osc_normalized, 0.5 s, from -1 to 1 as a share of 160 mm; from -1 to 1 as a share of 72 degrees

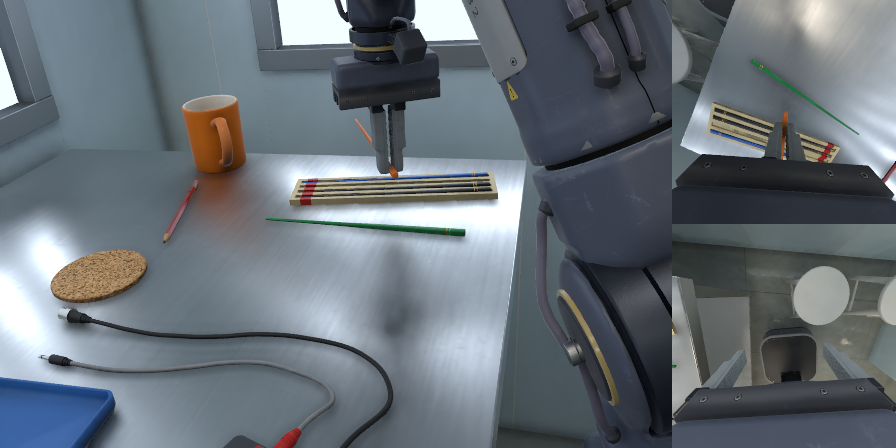R 445 12 129, 0 0 -100, 0 -100 0, 110. L 436 397 63, -2 0 -100, -30 95 0, 6. Camera -253 332 340, 87 17 -45, 15 -98 -9

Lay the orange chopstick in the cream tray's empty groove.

[0.000, 0.000, 0.000, 0.000, 0.000, 0.000, -1.00, 0.258, -0.402, -0.007, -0.002, 0.003, 0.684, 0.99]
